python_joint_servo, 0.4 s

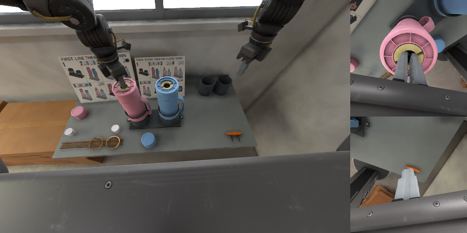R joints 130 37 -125 109 -72 27 121, 497 -301 363, -1 0 -100, 58 -81 -1, 0. L joints 121 26 -118 110 -68 21 119, 500 199 317, 0 0 -100, -79 -61 0, 6. Torso joints 735. Base. Camera 116 -5 693, 49 -3 -87, -6 -100 0
right.servo_j([2.272, 0.643, -2.175, 1.904, -1.252, 0.474, 2.117])
right.gripper.move(0.000)
left.servo_j([2.105, 0.449, -2.054, 1.915, -1.187, 0.371, 2.081])
left.gripper.move(0.006)
torso.move(0.735)
base.move(0.000, 0.000, 0.000)

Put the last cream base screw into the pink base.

right.servo_j([2.270, 0.642, -2.175, 1.903, -1.252, 0.474, 2.117])
left.servo_j([2.142, 0.427, -2.129, 1.924, -1.110, 0.384, 1.190])
left.gripper.move(0.011)
